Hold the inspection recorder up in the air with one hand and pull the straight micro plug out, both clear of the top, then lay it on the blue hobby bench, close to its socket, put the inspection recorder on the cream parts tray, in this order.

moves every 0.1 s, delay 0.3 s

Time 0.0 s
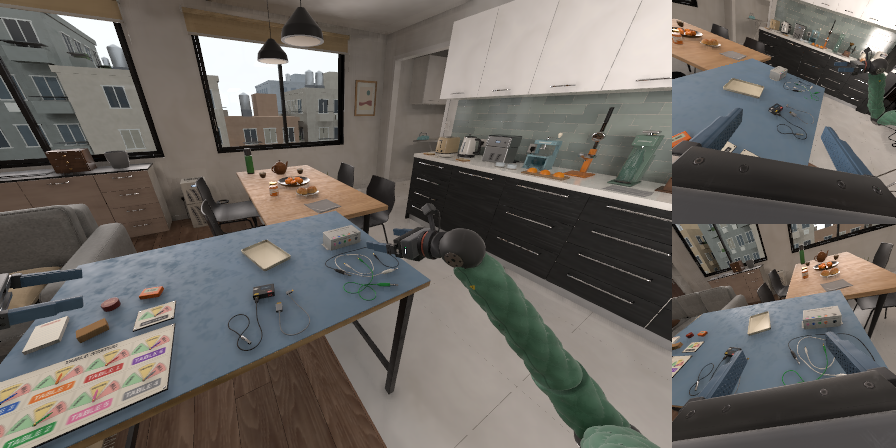C526 R533581392438530572576502565110e642650300 L378573333567528569573496432110e354661225

R500499499 L500499499
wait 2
Re498498497 Le504498499
Re498497493 Le506496497
Re498495491 Le507495495
Re498495490 Le508495494
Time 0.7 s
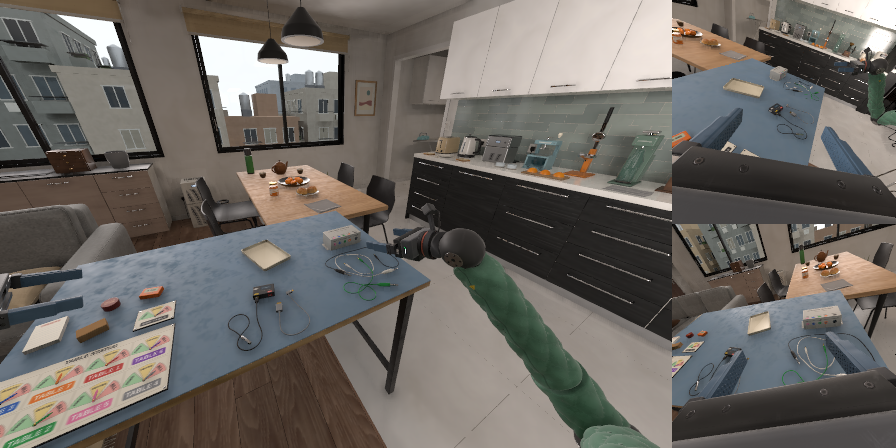C526 R533581392438530572576502565110e642650300 L378573333567528569573496432110e354661225

Re498493489 L500500499e509494493
R500500499e498492488 L500500499e510493492
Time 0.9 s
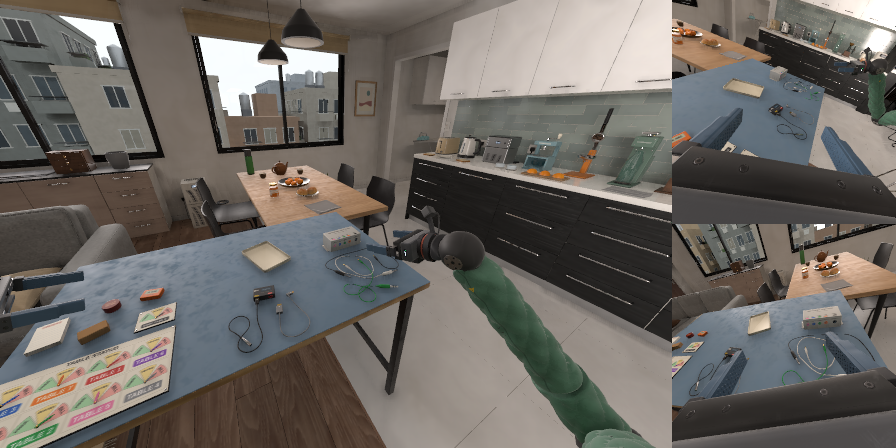C526 R533583392437530572576502565110e642652298 L378576333567528569573496432110e355662224

Re497491486 Le511492492
Re497490485 Le512490491
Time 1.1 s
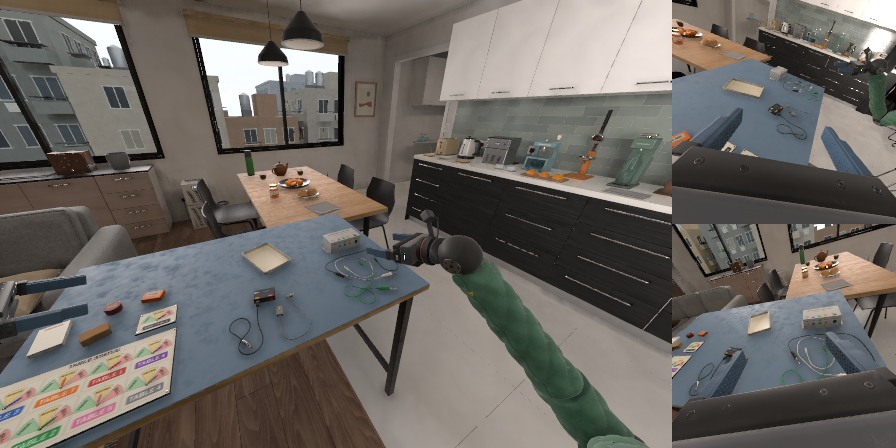C526 R533586392438530572576502565110e642653296 L378578333567528569573496432110e356664223

Re497488484 Le513488490
Re497488484 Le513488490
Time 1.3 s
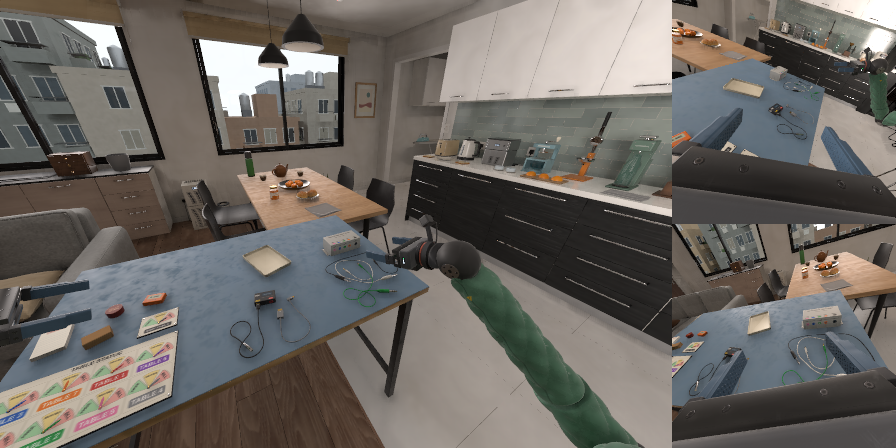C526 R533589392438530572576502565110e641655293 L378582333567528569573496432110e358666221

Re497487484 Le513487490
Re496487484 Le513487490
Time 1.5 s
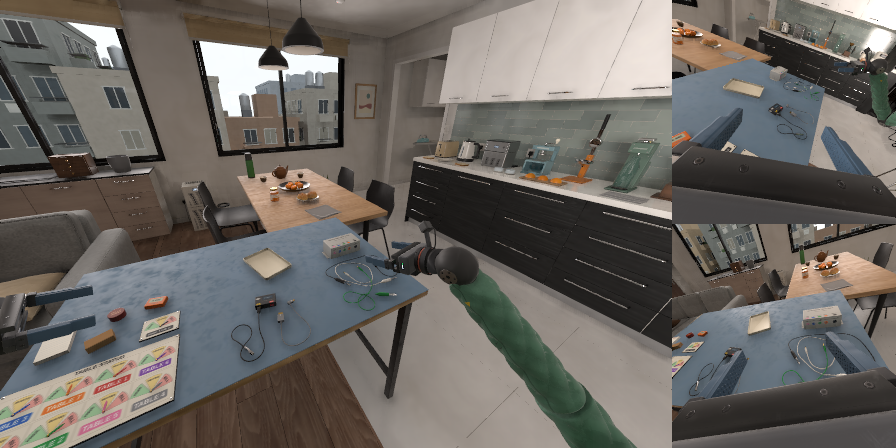C526 R533593392438530572576502565110e641657290 L378586333567528569573496432110e361668219

Re496486484 Le513486490
Re497485485 Le513486490
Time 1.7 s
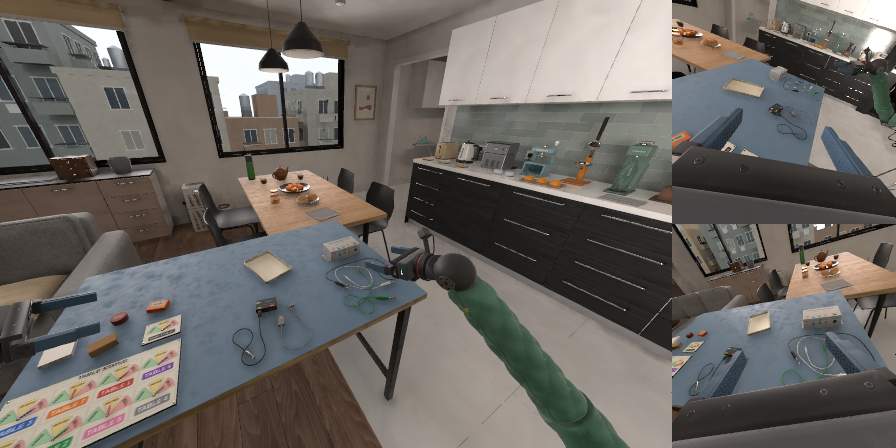C526 R533598392438530572576502565110e641659286 L378590333567528569573496432110e363670216

R501499499e497484485 Le512486491
Re497484486 Le512485491
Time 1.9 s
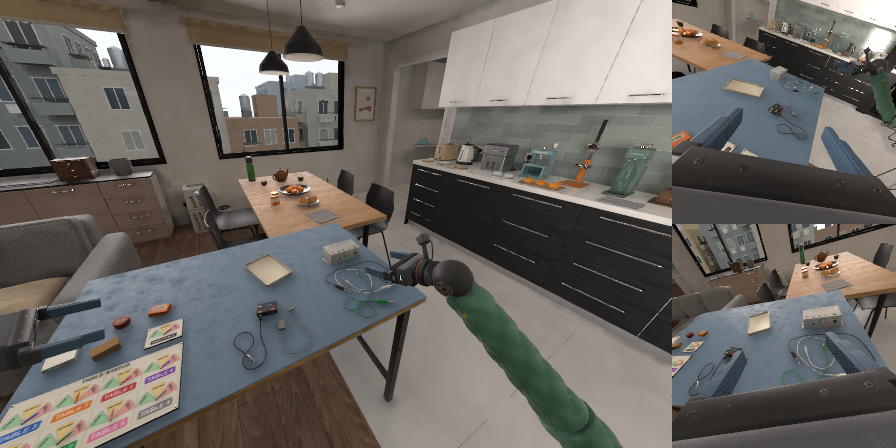C526 R533602392438530572576502565110e640661282 L378595333567528569573496432110e366672214

Re497484486 Le512485491
Re497484487 Le512484492
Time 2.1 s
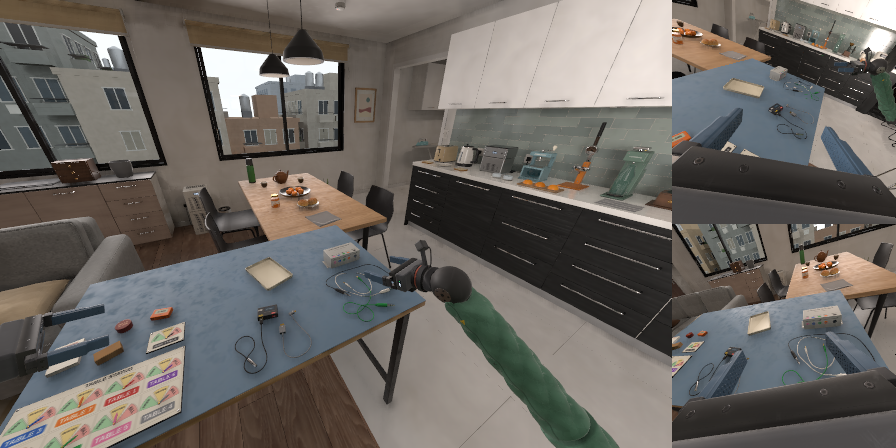C526 R533607392438530572576502565110e640662279 L378600333567528569573496432110e369674212

R500499499e497484488 L500499499e512485492
Re497484489 Le511485493
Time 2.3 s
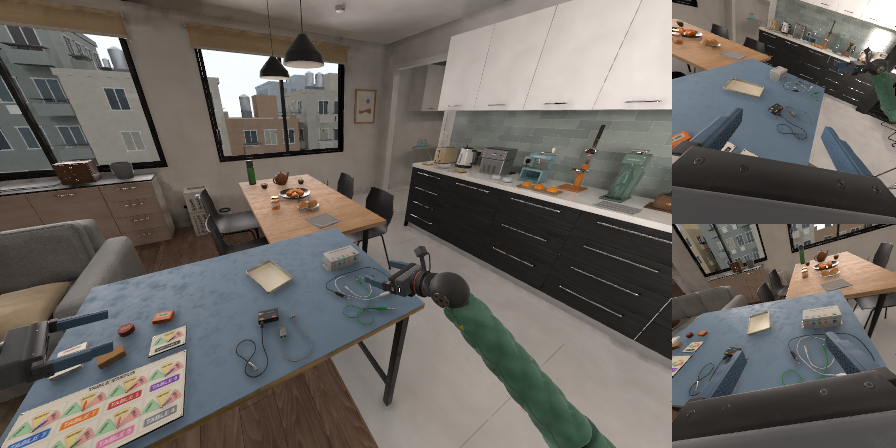C526 R533612392438530572576502565110e640663275 L378604333567528569573496432110e371676209

R500498499e497486491 Le509486494
Re498488493 Le507488495
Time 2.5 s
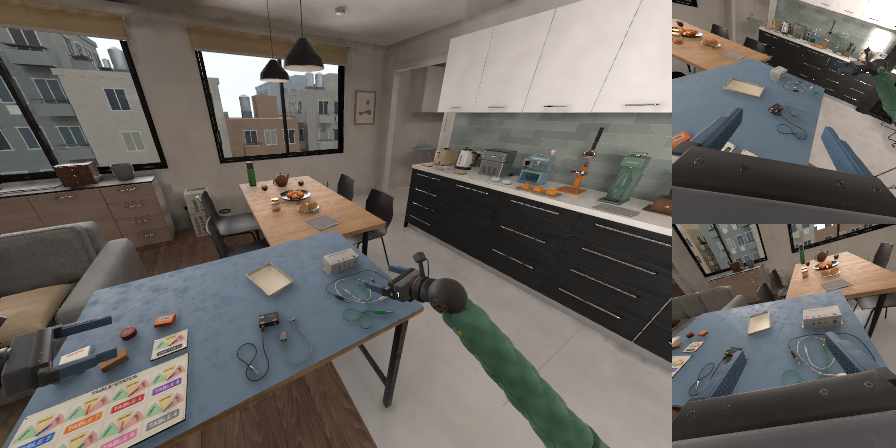C526 R533616392438530572576502565110e639664272 L378609333567528569573496432110e374677207

Re498490495 L500498499e505491497
Re498492497 Le504493499
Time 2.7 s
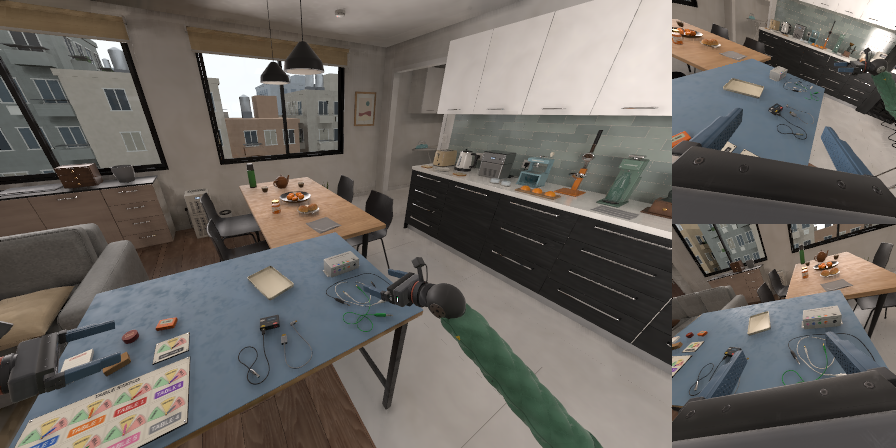C526 R533620392438530572576502565110e639665269 L378613333567528569573496432110e376678206

hold
Re499496500 Le502496500
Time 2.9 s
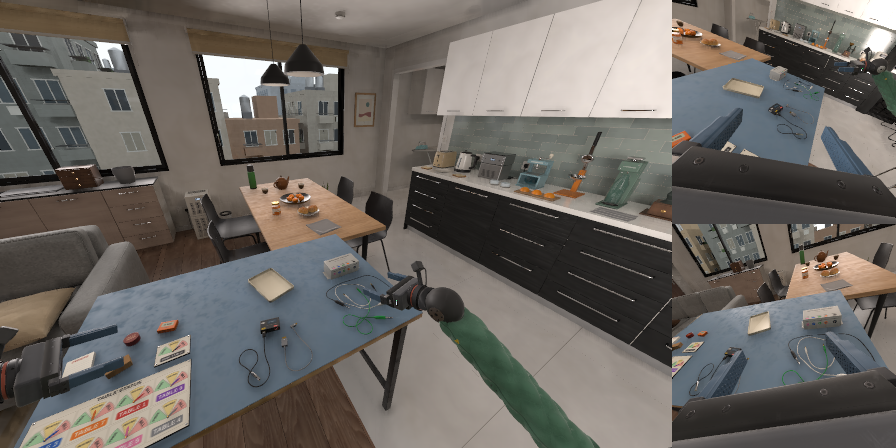C526 R533623392438530572576502565110e638665267 L378616333567528569573496432110e378679204

hold
hold
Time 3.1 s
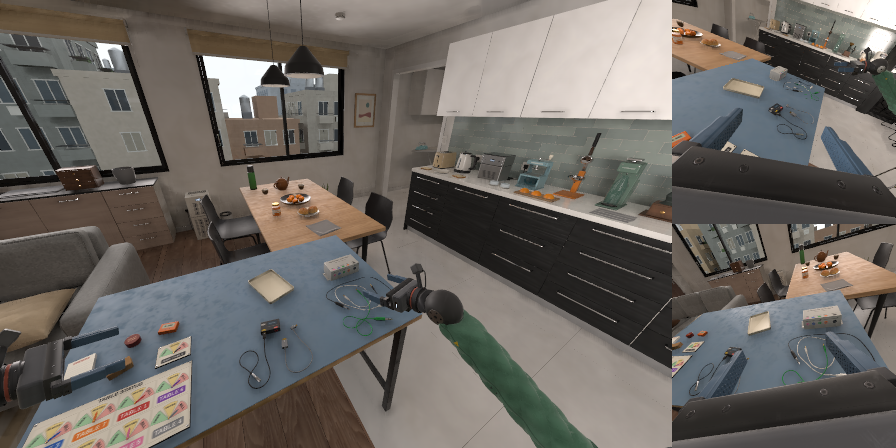C526 R533625392438530572576502565110e638665266 L378618333567528569573496432110e379679203

hold
hold
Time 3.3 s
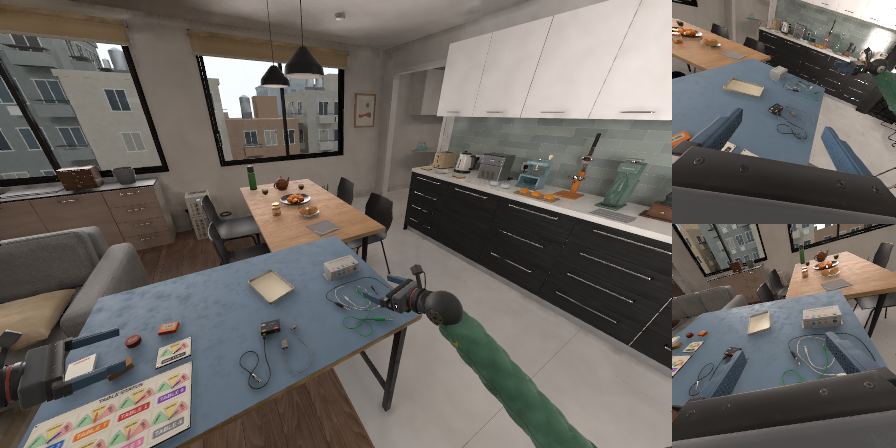C526 R533626392438530572576502565110e638666265 L378618333567528569573496432110e380679203

R495499500500498500500 L503499501
R489501501500496499496 L508501503499499501490
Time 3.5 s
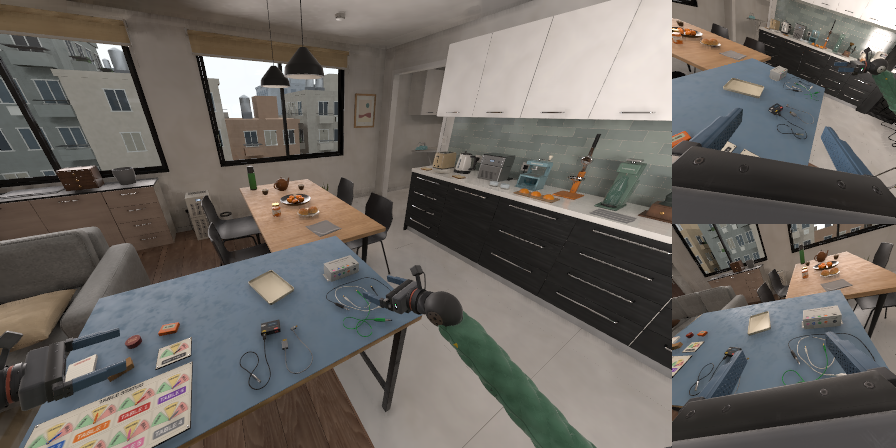C526 R533626392438530572576502565110e638665265 L378619333567528569573496432110e380679203

R477505503500492498500 L514503508498497502500
R466509504499488497490 L520506512498496502480
R452514506499483495500 L529509517497495503500
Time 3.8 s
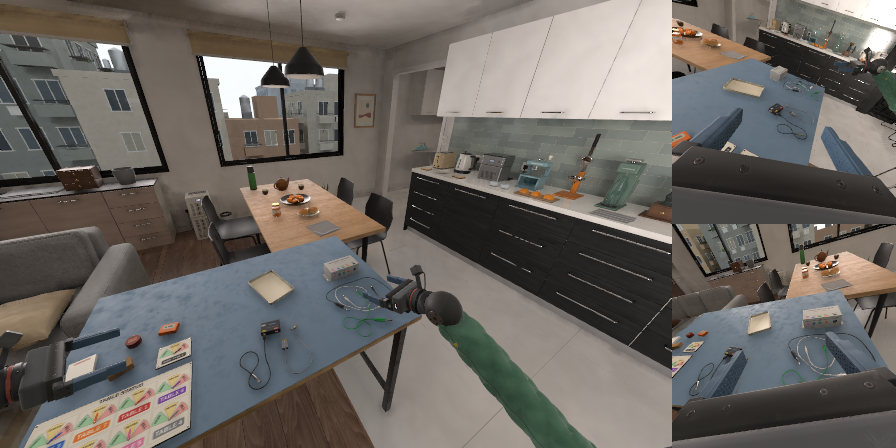C526 R532626393437530572575502566110e638665266 L378619334567528569573496432110e380679203

R443517507499479494495 L535512521496494504488e512506514
R439519507499477494500 L536513524495494504500e514507517
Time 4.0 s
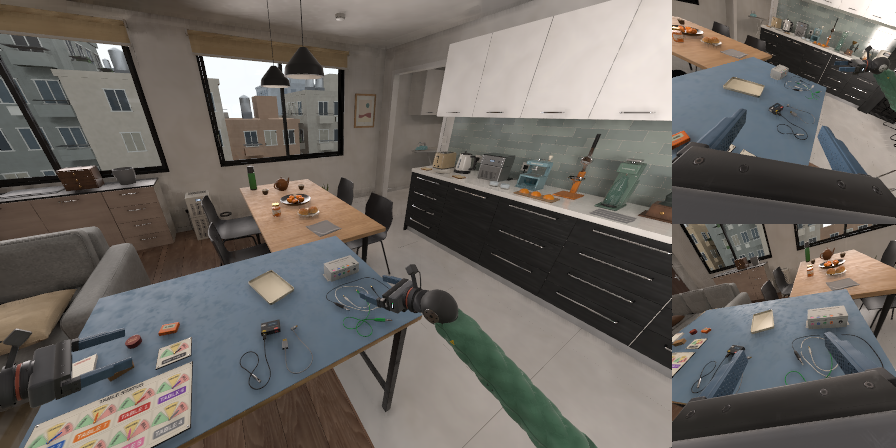C526 R528627393434531569572501569106e639664270 L381619335565530570574496433100e380679203

R437520506498477494494 L537514524495493504488e515508519
R437521505498477494500 L536515523495493504500e516507519
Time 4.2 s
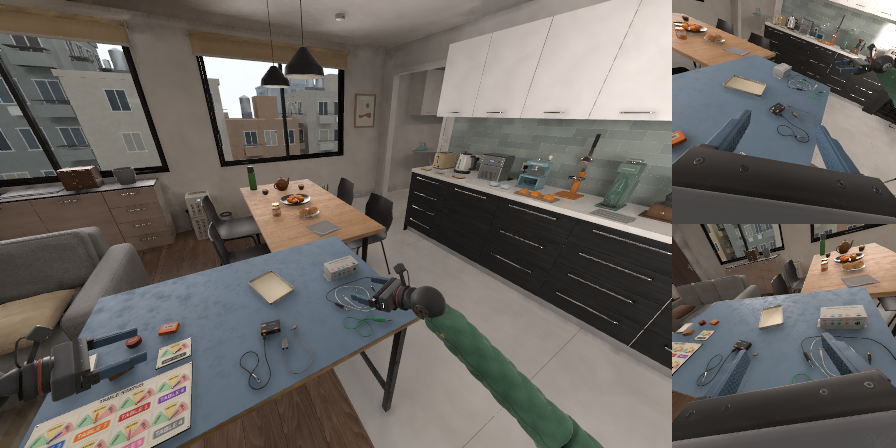C526 R519630395428533561564499577100e639661279 L386622339562532571576496435089e382680204

R437522504498476494495e459499557 L536517523496493504488e518508519
R440522504499477494500 L534517523496494504500e519507520
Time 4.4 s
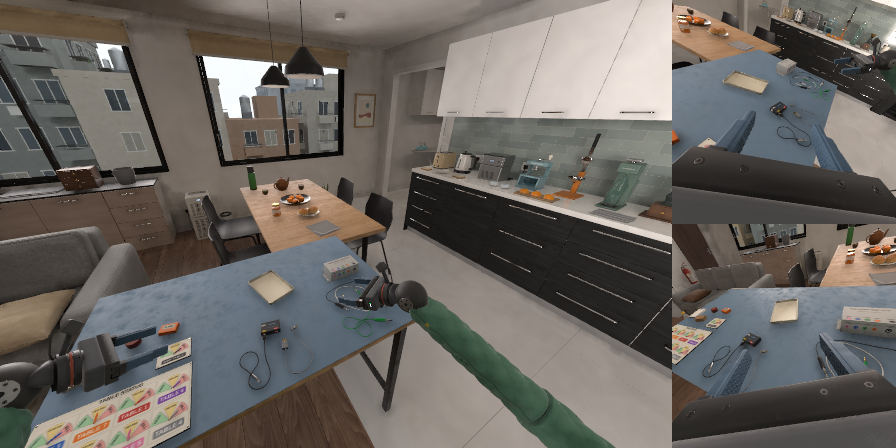C526 R506634396421537549551497586095e638658291 L393625344558537573579496439077e385682207

R439524503499477494496 L533520523495493504493e521508521
R440526503499477494500 L531522523495493504500e524508522
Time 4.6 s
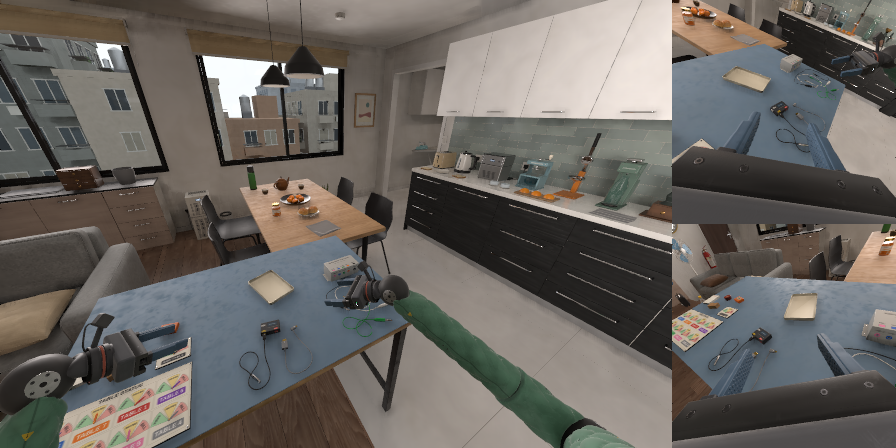C526 R493639397416541535537497593089e632656303 L401628349553541574582496443065e388683210

R443528502498477494500 L529524523495493504500e525507520
R452527500499480494500 L524523520496494504500e522506516
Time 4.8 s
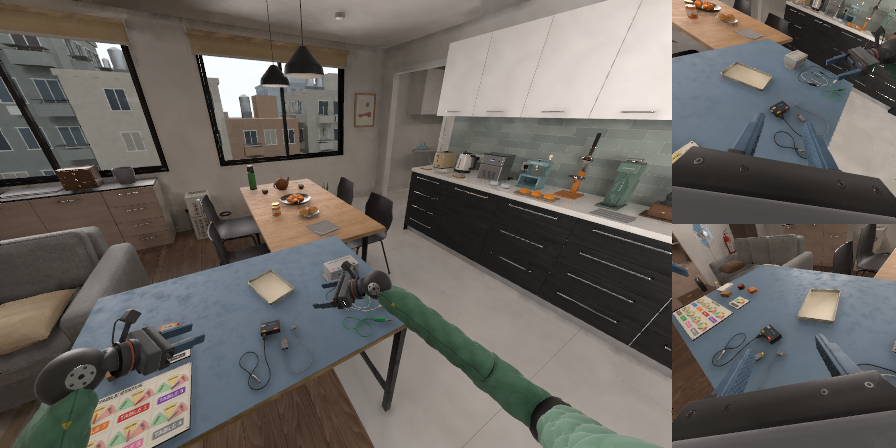C526 R481644398413545521521497598084e624657312 L408632354549545575585497447053e392685213

R459525498499482495500 L520522517497495504500e519505513
R470523497499486496500 L513519512497496503500e515504510
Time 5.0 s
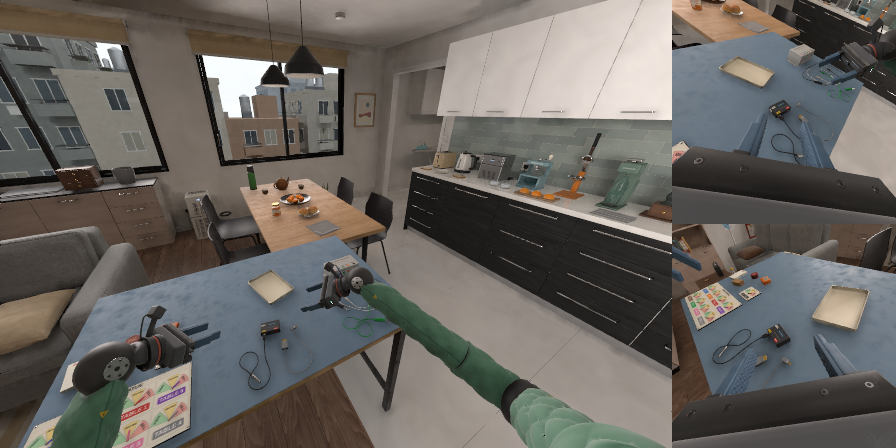C526 R469650399413548506505497600080e613657322 L415637359543549576587498451046e397686217

R479519496500489497500 L508515509498497502500
R487514496500493497500 L504511505499498501500
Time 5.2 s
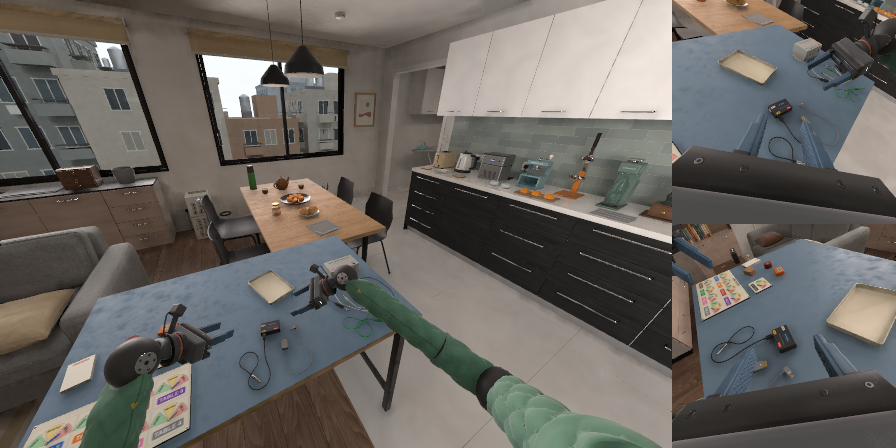C526 R459656399415552493490498599080e603657328 L420642363539552576589499455046e402688220

R493509497500496498500 L502507503
L501502501499499500500
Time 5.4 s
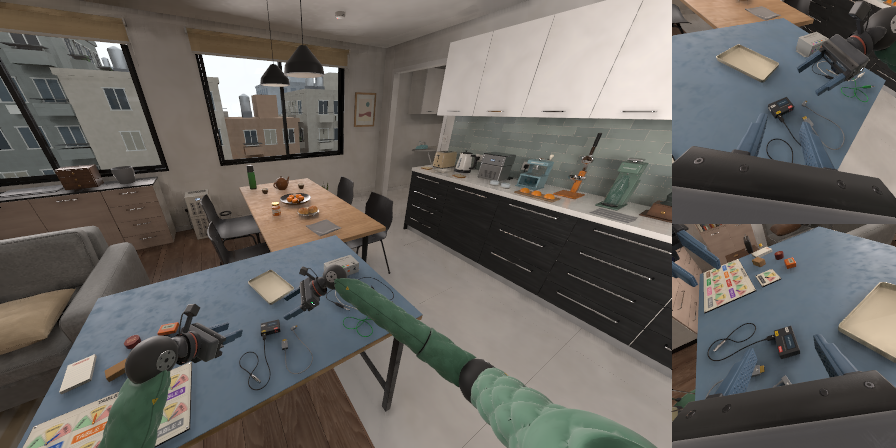C526 R452661399418554483479499598080e595656332 L424646366535555576591500458046e406688221

R500500499
R500499499500500500500 L500499499
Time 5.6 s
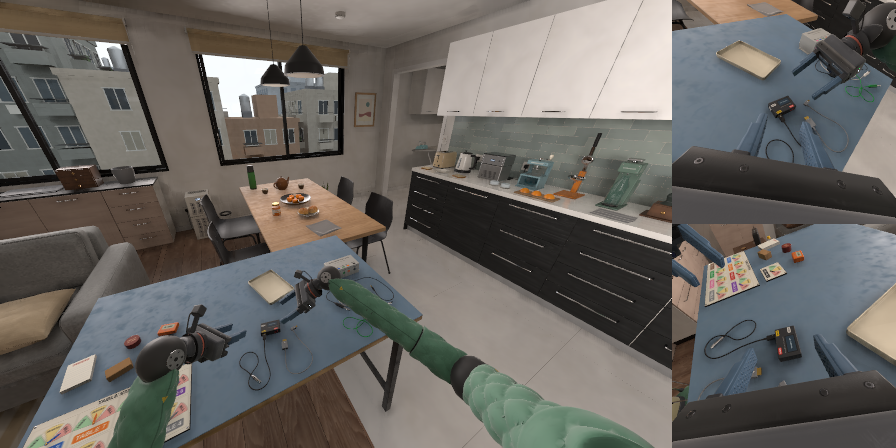C526 R449665398420556478473500596080e591656334 L425649368534556576591500459046e407689221

hold
hold
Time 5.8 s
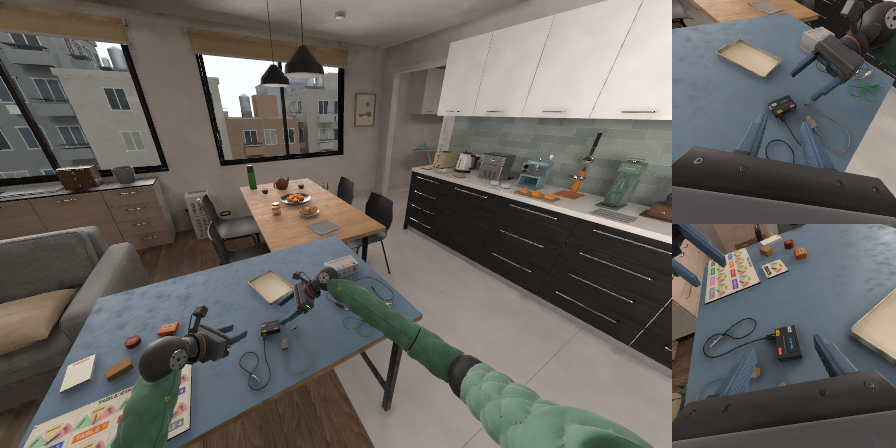C526 R448666398420556477472500596080e590656335 L425650368533556576592500460046e408689222

hold
R500497499 L500497498
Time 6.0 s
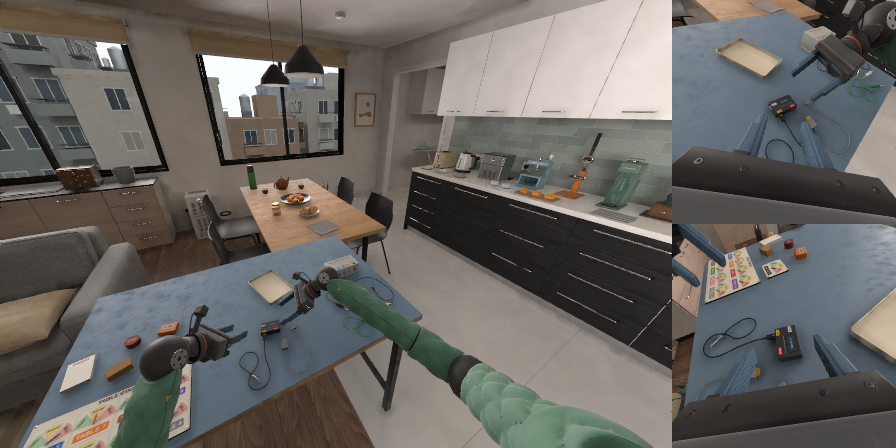C526 R448666398420556477472500596080e590656334 L425650368533557576592500460046e408689222

hold
hold
hold
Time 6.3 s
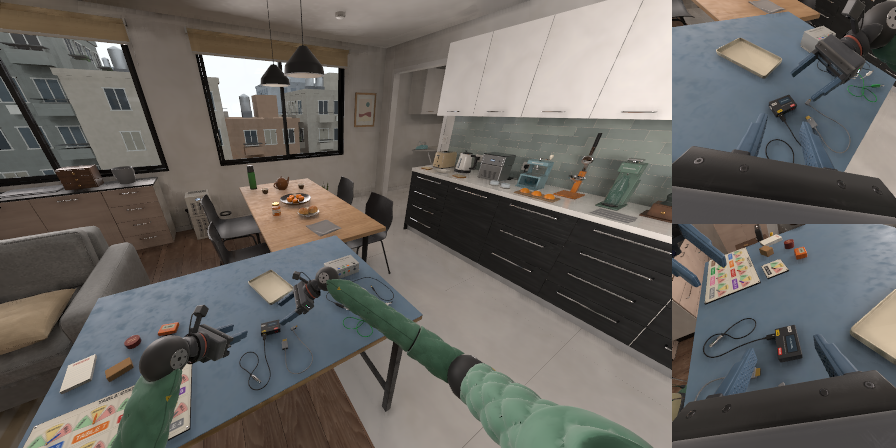C526 R448666398420556477472500596080e590656335 L425650368533557576592500460046e408689222

R497505498500500500497
R493512497
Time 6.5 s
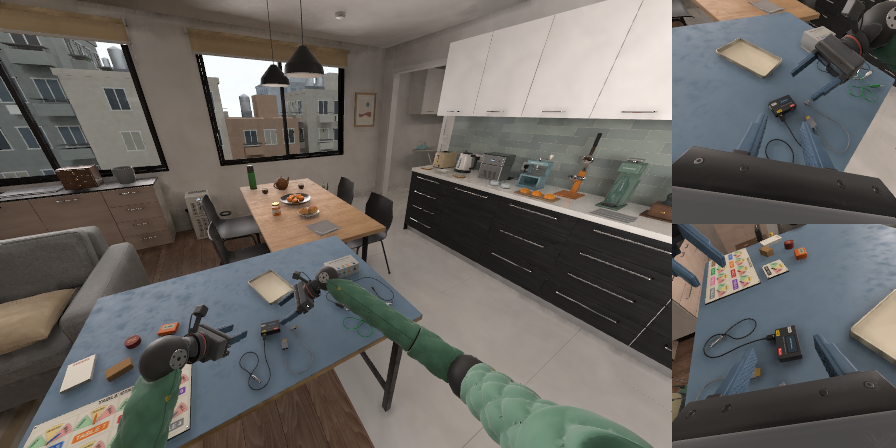C526 R448666398420556477472500596080e590656335 L425650368533557576592500460046e408689222

R488522496500499500491
R485526496501499500491
R485527495
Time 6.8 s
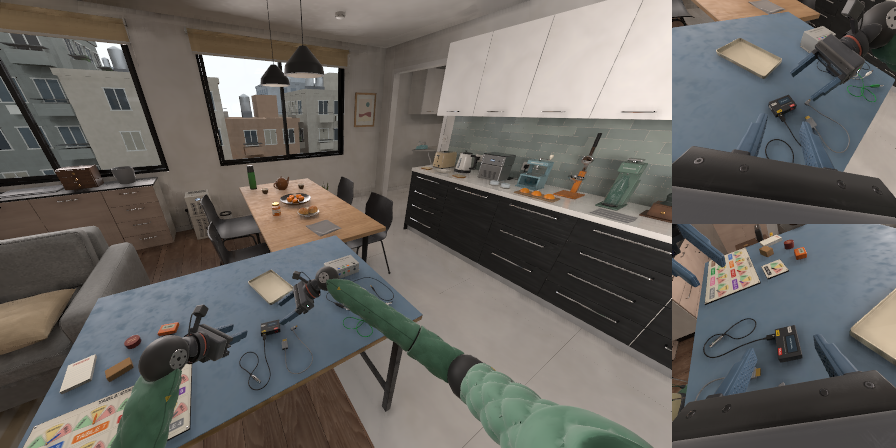C526 R448667398420556477472500596079e590656335 L425650368533557576592500460046e407689222

R488521496e484509495
R492514496 L500498498
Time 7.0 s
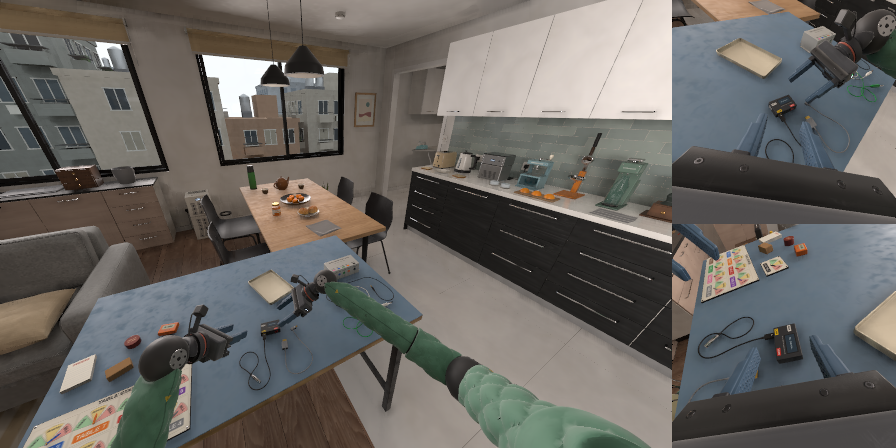C526 R446671398421556476472500596070e588658334 L425650368533557576592500460046e407689222

R495508497
R499502499
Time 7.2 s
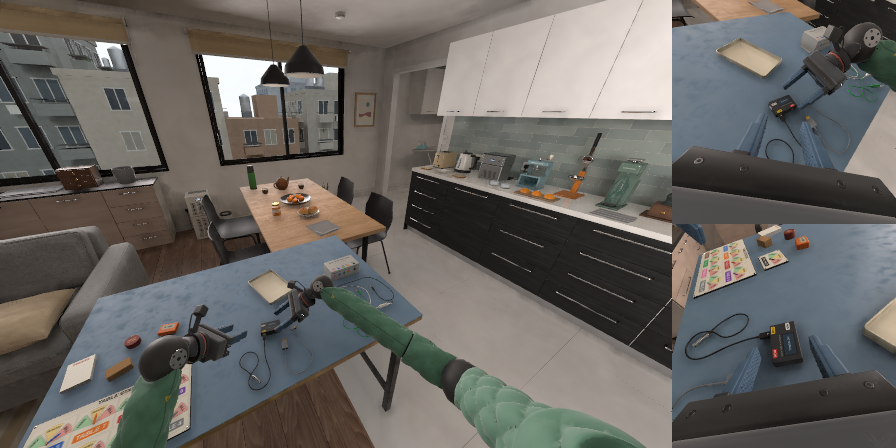C526 R443677397421556476471500596068e585659333 L425650368533557576592500460046e408689222

hold
hold
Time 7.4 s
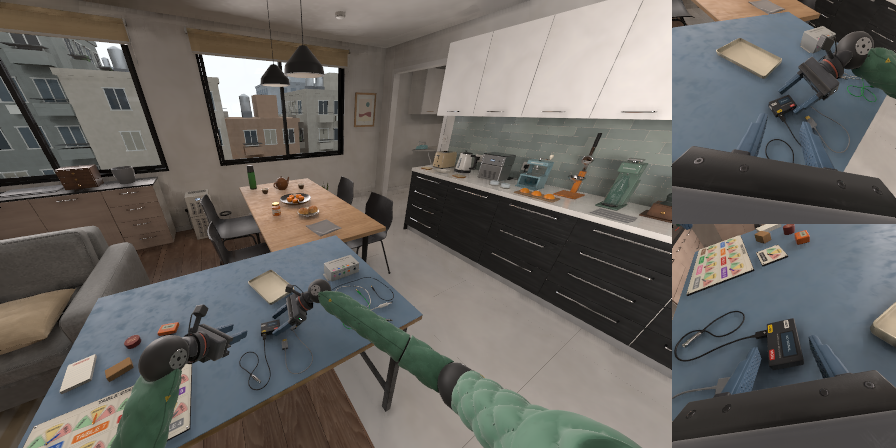C526 R441680396421556476471500596068e583661331 L425650368533557576592500460046e408689222

R500499499500500500460
R500499499500500500460
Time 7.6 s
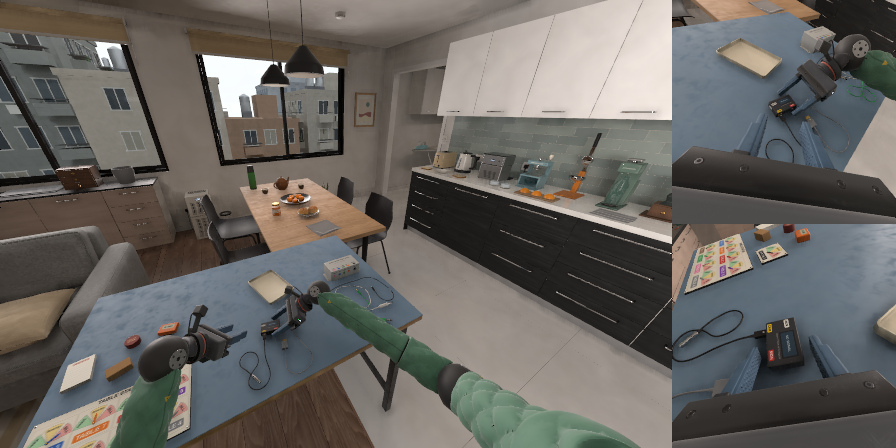C526 R440681396421556476471500596068e583661331 L425650368533557576592500460046e408689222

R500498499500500500460
R500498499500500500460
R500498499500500500460
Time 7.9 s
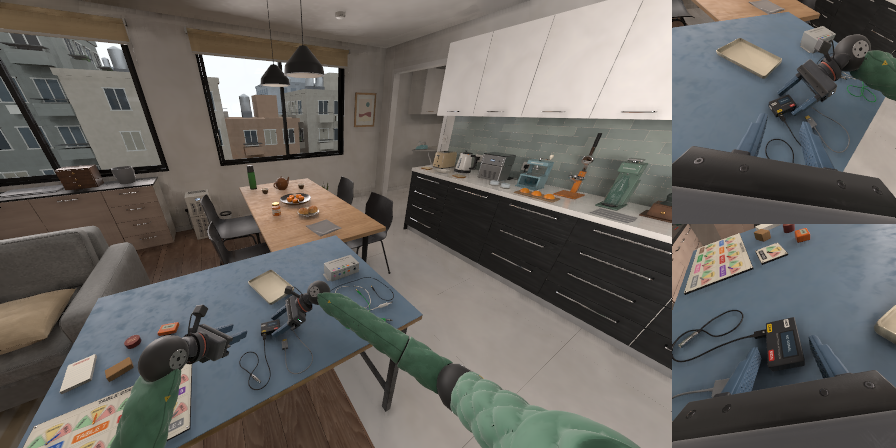C526 R440681396421556476471500596068e583661331 L425650368533557576592500460046e408689222

R500498499500500500490
R501498500500500500490
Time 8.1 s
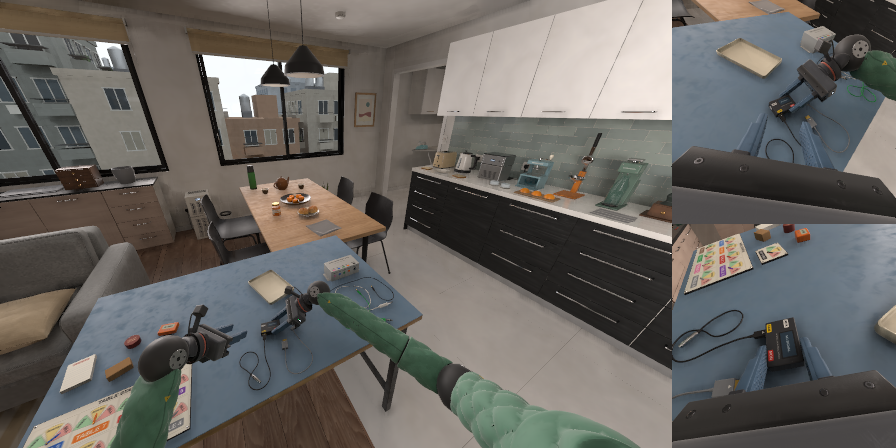C526 R440681396421556476471500596045e583661331 L425650368533557576592500460046e408689222

R501499500500500500490
R500499499
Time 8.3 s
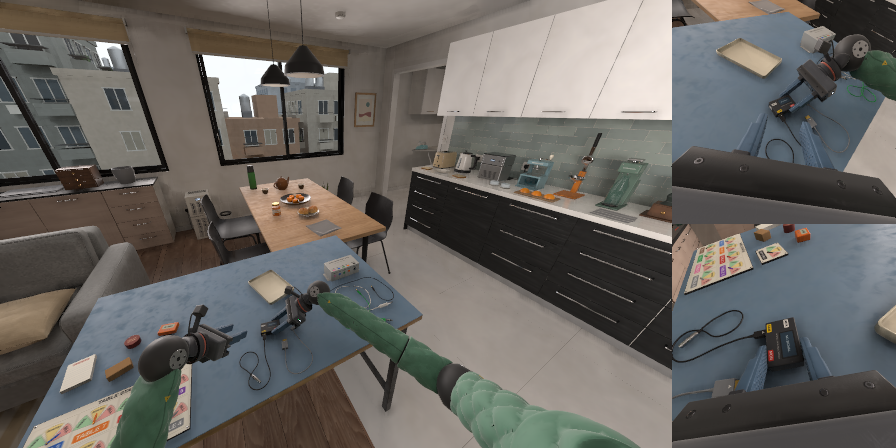C526 R440681396421556476471500596045e583661331 L425650368533557576592500460046e408689222

hold
hold
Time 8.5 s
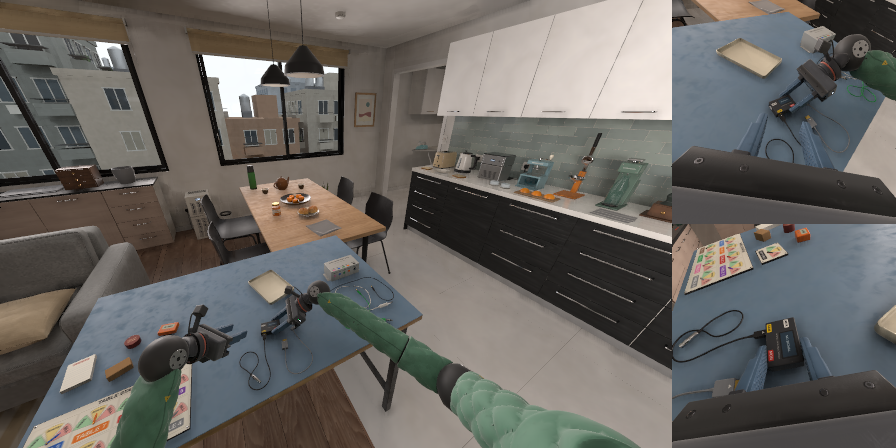C526 R440681396421556476471500596045e583661331 L425650368533557576592500460046e408689222

hold
hold
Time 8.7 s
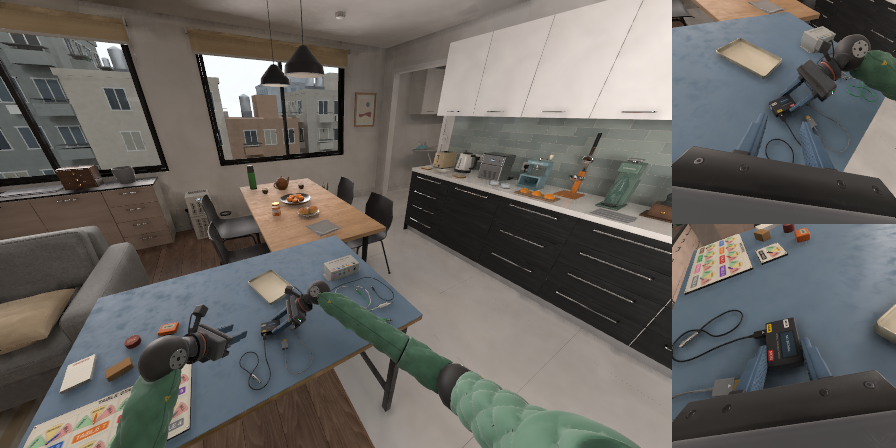C526 R440681396421556476471500596045e583661331 L425650368533557576592500460046e408689222

R500495500500503500500 L501499501
R500490501500508500500 L501499504500500500495
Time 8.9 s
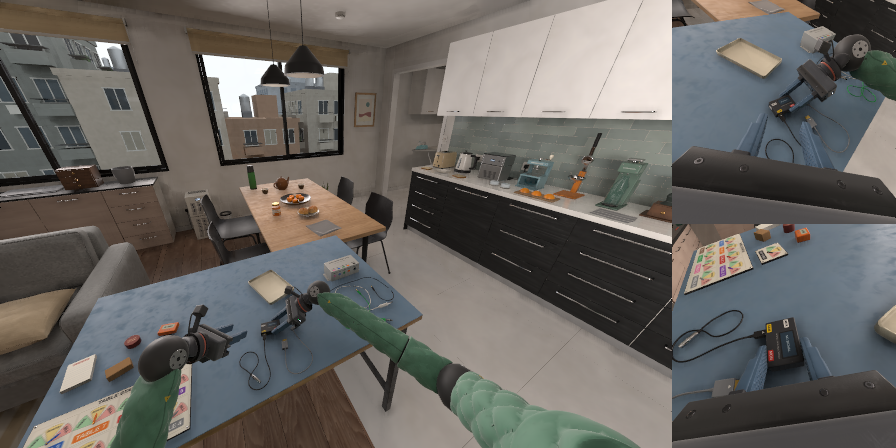C526 R440681396421556476471500596045e583661331 L425650368533557576592500460046e408689222

R500483502500515500500 L502500509
R500477503500521500500 L503501513501500500489
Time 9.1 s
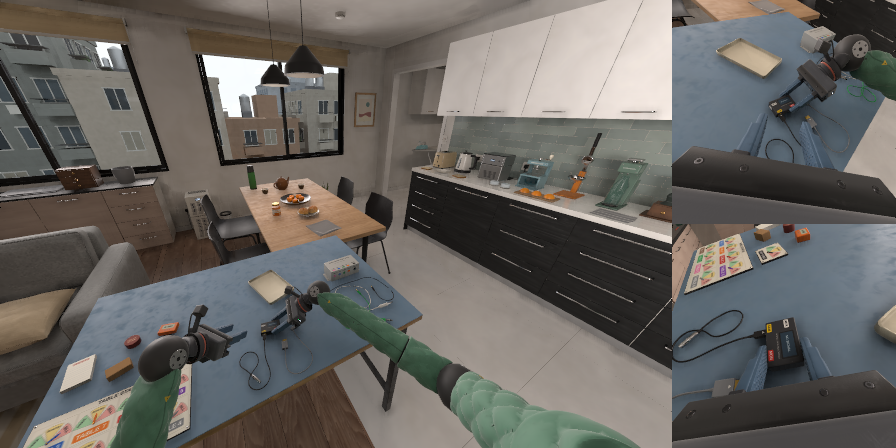C526 R440681396421556476471500596045e583661331 L425650368533557576592500460046e408689222

R501474504500525500500e508507487 L504503518
R502473504500525500500e503510485 L505504522500501500492
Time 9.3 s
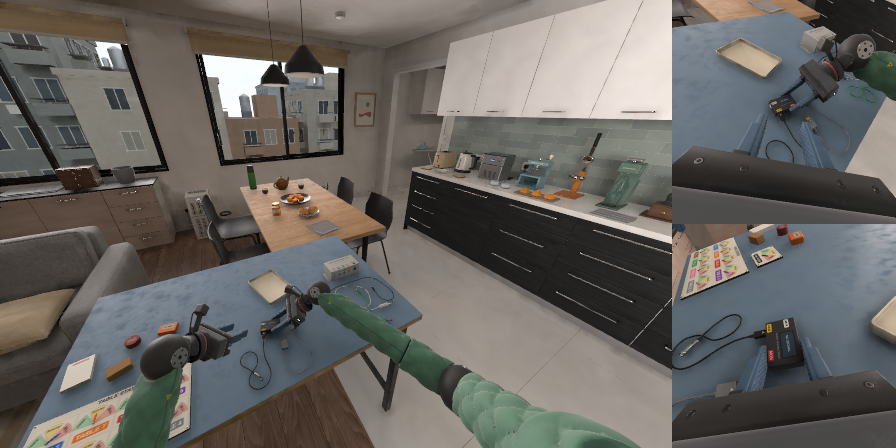C526 R440679397419556482478500598045e584661331 L425650369533557575592500460041e408689223

R503474504501524500500 L505503526
R503476504501523500500 L504504529
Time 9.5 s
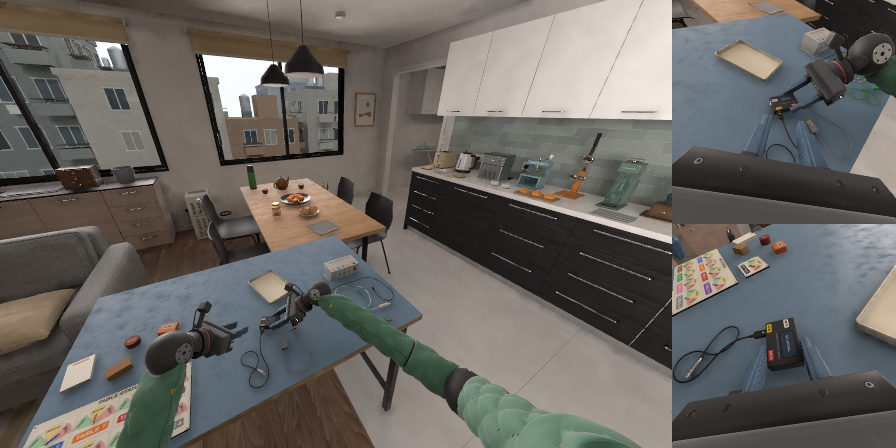C526 R440675398418557495494500600045e587662329 L426650372533556576592500460035e408689225

R504479504500520501500 L504504525e506497525
R503483502500516501500 L504503520e507498521
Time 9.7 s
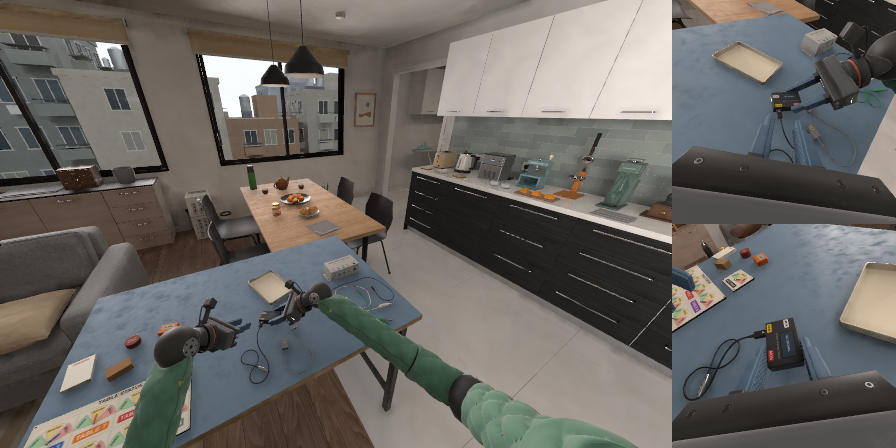C526 R441670399418557510512500599045e588664326 L427652378534556575591500459027e408689229

R503488501500511500500 L503501513
R502492499500507500500 L502500508
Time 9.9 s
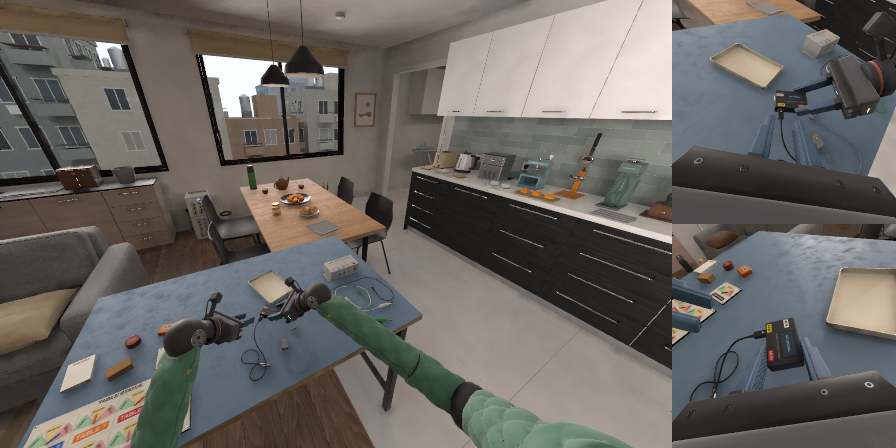C526 R442665400421557522527500596045e588666323 L427653384534556575591500459027e409688234

L501499503
hold
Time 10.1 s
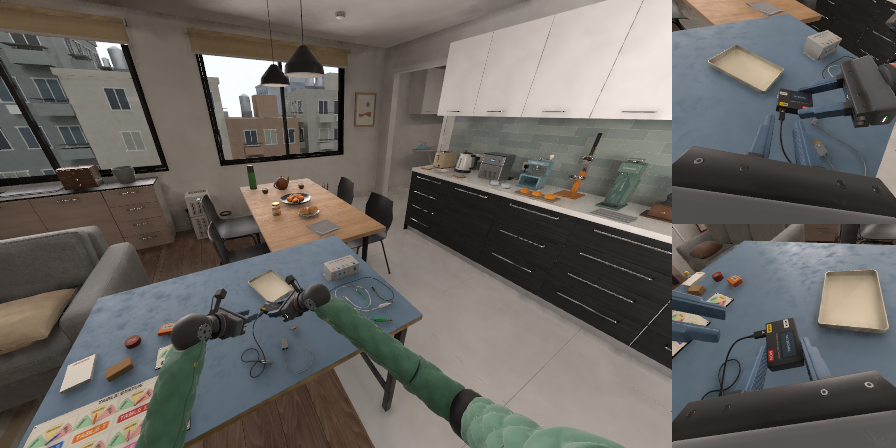C526 R442663400422556529535500594045e586669319 L428653387534556575591500459027e410687237

hold
hold
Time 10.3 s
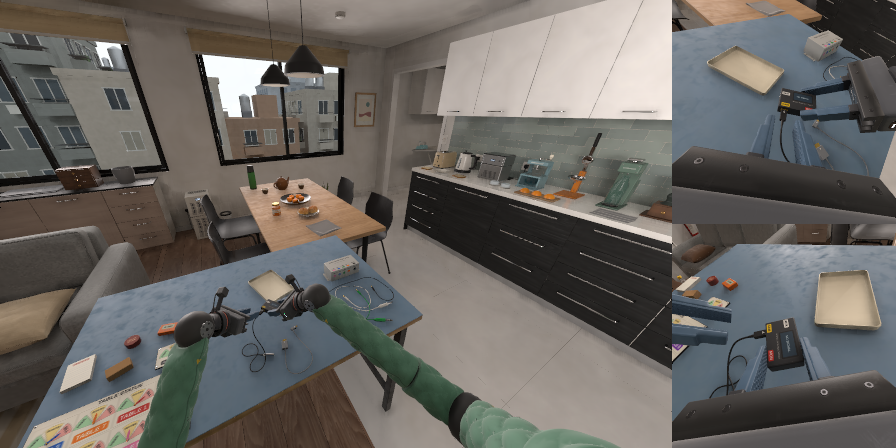C526 R443661400424556533541500591045e585670318 L429654389534556575591500459027e411687239

hold
hold
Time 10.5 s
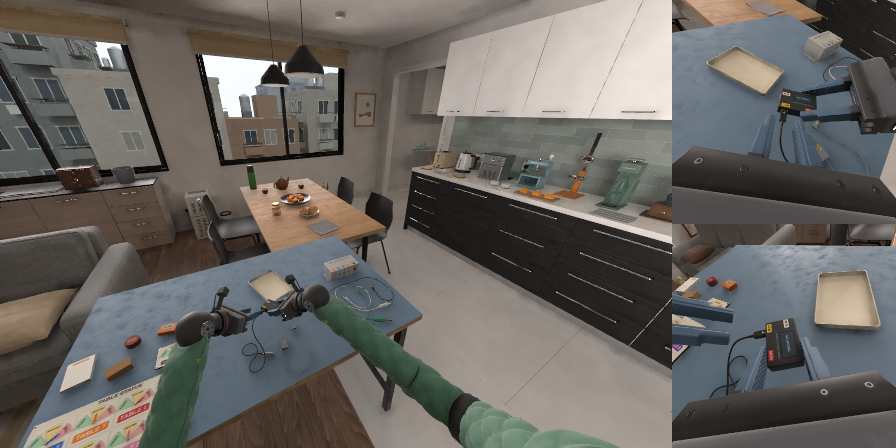C526 R443661400424556534541500591045e585670318 L429654389534556575591500459027e411687239

hold
hold
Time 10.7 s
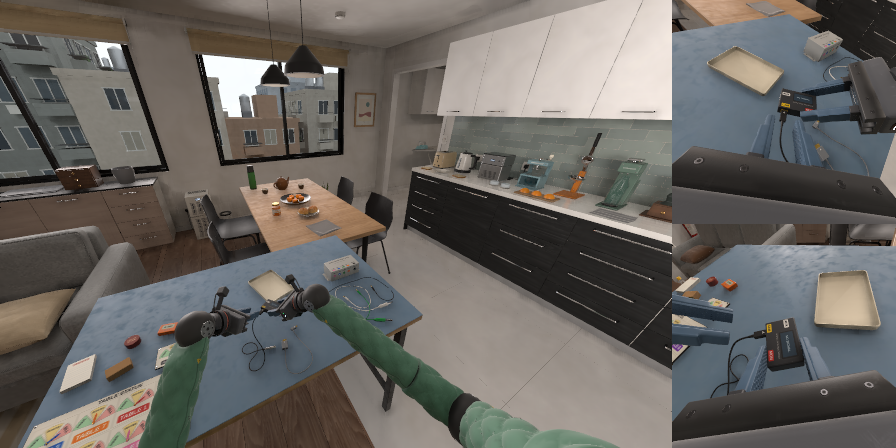C526 R443661400424556533541500591045e585670318 L429654389534556575591500459027e411687239

hold
L503505505
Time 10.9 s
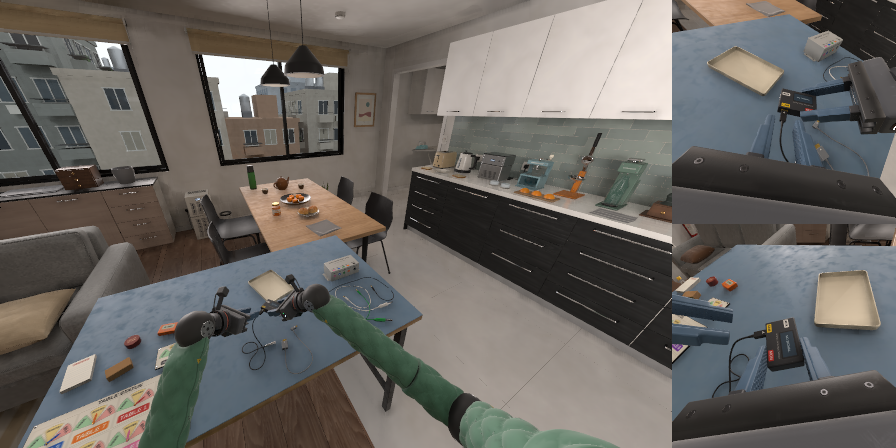C526 R443661400424556533541500591045e585670318 L429654389534556575591500459027e411687239

L506511512
R499499499 L507514515
